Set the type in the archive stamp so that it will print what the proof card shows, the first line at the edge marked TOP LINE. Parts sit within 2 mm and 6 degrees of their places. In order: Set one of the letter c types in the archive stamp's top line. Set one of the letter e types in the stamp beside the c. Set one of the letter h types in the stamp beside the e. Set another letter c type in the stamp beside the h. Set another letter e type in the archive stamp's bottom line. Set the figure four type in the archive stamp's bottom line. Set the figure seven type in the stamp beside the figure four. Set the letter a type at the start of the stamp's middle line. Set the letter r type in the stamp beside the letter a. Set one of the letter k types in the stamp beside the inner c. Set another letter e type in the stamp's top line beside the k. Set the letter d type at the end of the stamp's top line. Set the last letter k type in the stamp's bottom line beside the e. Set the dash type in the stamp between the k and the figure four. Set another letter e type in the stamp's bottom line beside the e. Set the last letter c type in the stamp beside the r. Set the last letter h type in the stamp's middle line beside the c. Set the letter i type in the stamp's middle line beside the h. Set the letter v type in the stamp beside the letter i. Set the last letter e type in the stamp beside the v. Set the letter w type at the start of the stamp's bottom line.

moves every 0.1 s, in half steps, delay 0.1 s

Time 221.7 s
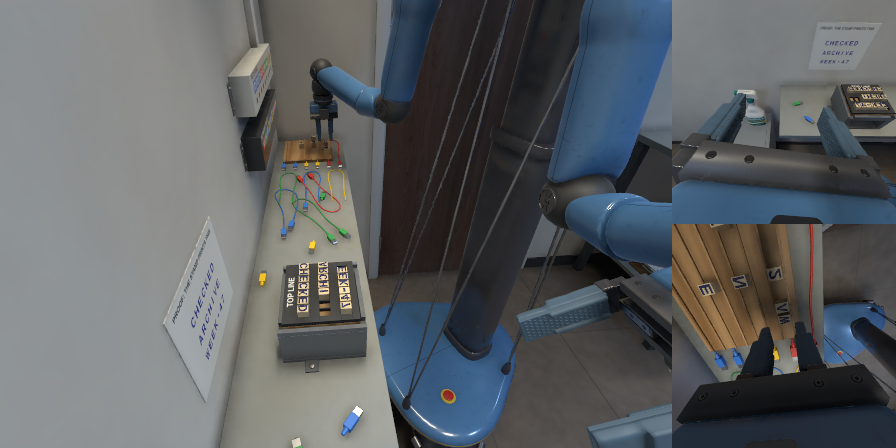C537 R491621548500600499600500507030e539573485 L542566286409542496503516599094e594574362

R501522516
hold
hold
hold
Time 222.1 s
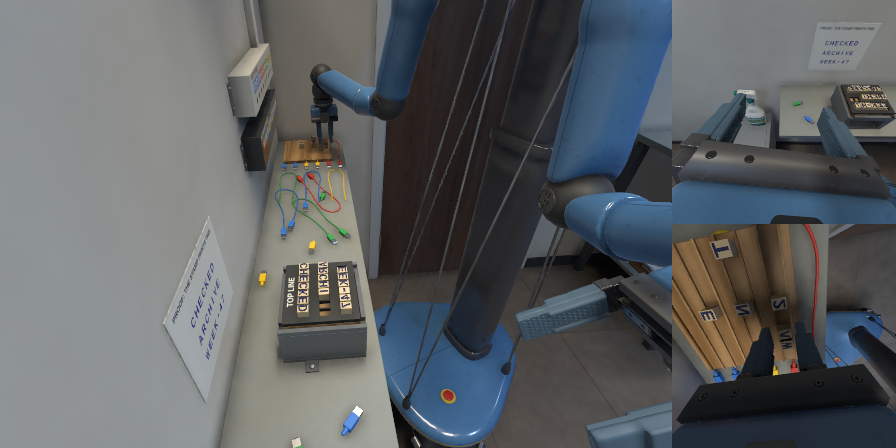C537 R491626553500600500600500508030e538572488 L542566286409542496503516599094e594574362

R498512500
R498524500
R500524500
R500518500500500500483
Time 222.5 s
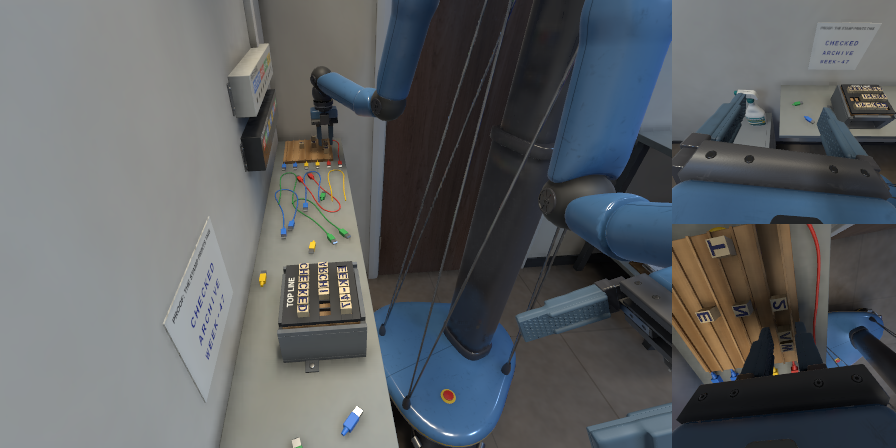C537 R490629553500600500600500508030e538572488 L542566286409542496503516599094e594574362

R500510500
R500504500
hold
hold
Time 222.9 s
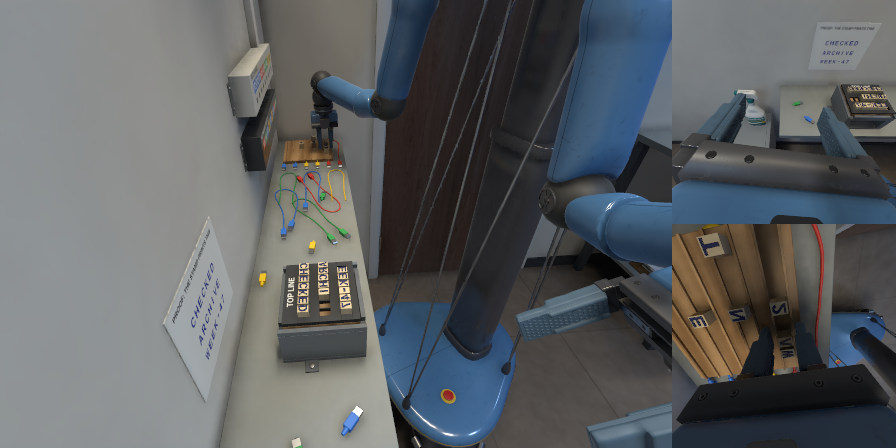C537 R490631553500600500600500508030e538572488 L542566286409542496503516599094e594574362

hold
hold
hold
R500488500
R500474500
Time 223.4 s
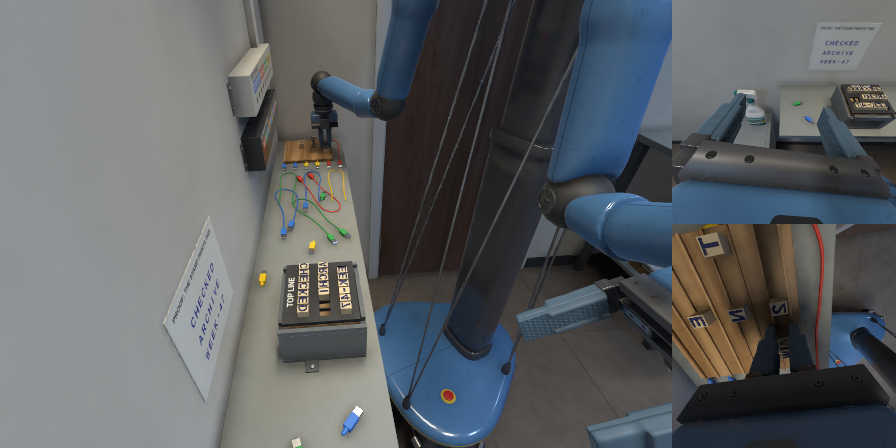C537 R490631553500600500600500508017e538572488 L542566286409542496503516599094e594574362

R500460500
R501452494
R501454467500510500500
R499462434498522500500
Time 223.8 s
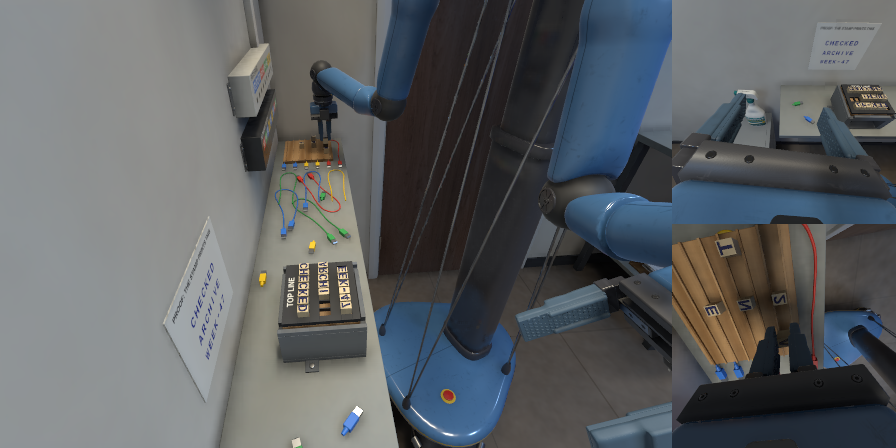C537 R491622552500600501600500507017e538572488 L542566286409542496503516599094e594574362

R496474411498534500500
R489486398500544500500
R474490399500548500500
R459492404498548502500
